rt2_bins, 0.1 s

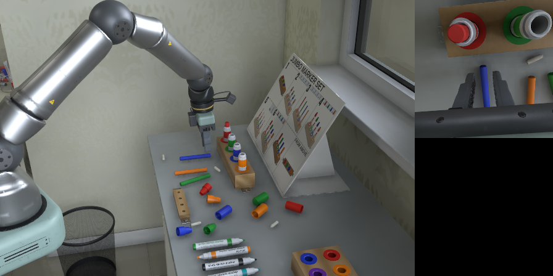R 640 8 44, 6 -3 -100, -48 -88 0, 25. Base. Camera -209 -1051 763, 56 69 -46, 77 -64 -2

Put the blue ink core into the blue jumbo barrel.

0 128 128 123 128 128 128 196 128 128 128
